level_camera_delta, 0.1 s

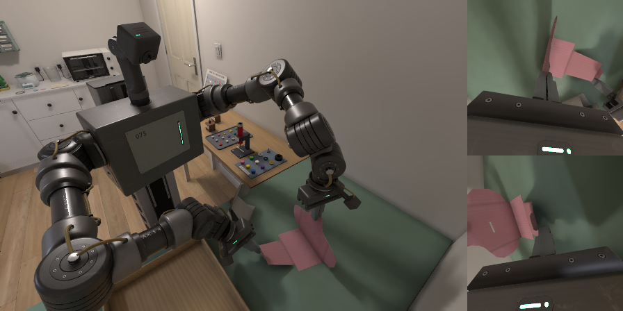R 63 638 357, 70 71 0, -69 68 -24, 0. L 231 512 388, 9 100 -1, -94 8 -32, 1. Base. Camera 671, -1 60 80, 100 2 0

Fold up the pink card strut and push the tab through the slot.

R531470500510494490500 L500501500500500500499 B500500500
